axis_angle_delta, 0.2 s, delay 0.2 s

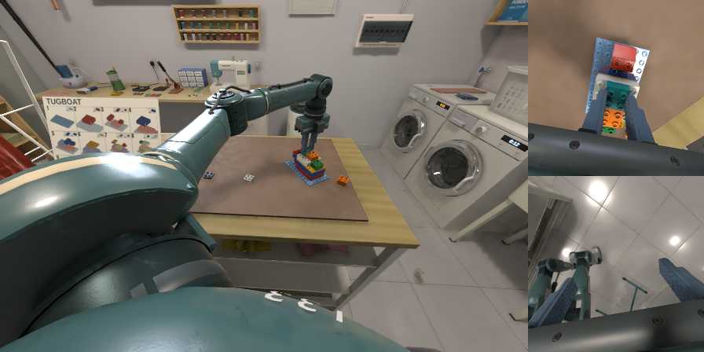R 300 -414 229, 0 0 -100, 0 -100 0, 110. L 605 343 111, 0 0 -100, 95 -30 0, 25. Base. Head 45 41. Camera 87 59 463, 53 53 -66, 71 -71 0

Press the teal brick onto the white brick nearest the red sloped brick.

right position: 0.2 0.1 0.0; rotation: -0.36 0.93 -0.03 0.1
left position: 0.0 0.0 0.0; rotation: -0.18 0.98 -0.03 0.4; gripper: 0.0
base: 0.0 0.0 0.0
